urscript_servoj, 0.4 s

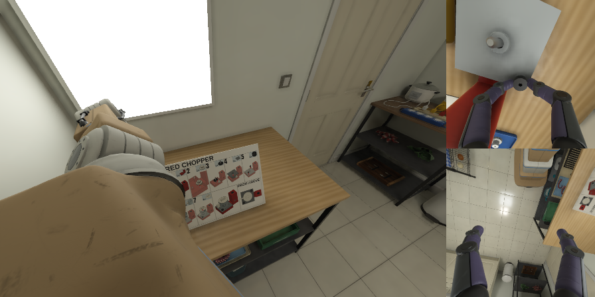R joints 150 -11 -147 63 -68 81 56, 410 -138 559, 0 0 -100, 0 100 0, 126, tips 0 -74 146, 0 74 147. L joints -47 81 -30 49 -15 34 -8, -3 746 60, 0 0 -100, -16 99 0, 20, tips 0 18 146, 0 -18 147. Torso joints 683. Base. Head 57 40. Camera 59 76 722, 41 64 -65, 84 -54 0
servoj([2.6189, -0.1836, -2.5613, 1.0950, -1.1810, 1.4176, 0.9846]) # right
rq_move(0) # right
set_thumb([0.000, -0.074, 0.146]) # right
set_index([0.000, 0.074, 0.147]) # right
servoj([-0.8230, 1.4146, -0.5156, 0.8511, -0.2702, 0.5934, -0.1373]) # left
rq_move(215) # left
set_thumb([0.000, 0.018, 0.146]) # left
set_index([0.000, -0.018, 0.147]) # left
set_torso([0.683])
set_base([0.000, 0.000, 0.0000])
set_head([1.0008, 0.7011])

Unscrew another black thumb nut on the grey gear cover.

servoj([-0.7508, 1.4454, -0.6989, 0.8755, -0.1378, 0.5972, -0.6336]) # left
rq_move(196) # left
set_thumb([0.000, 0.023, 0.146]) # left
set_index([0.000, -0.023, 0.147]) # left
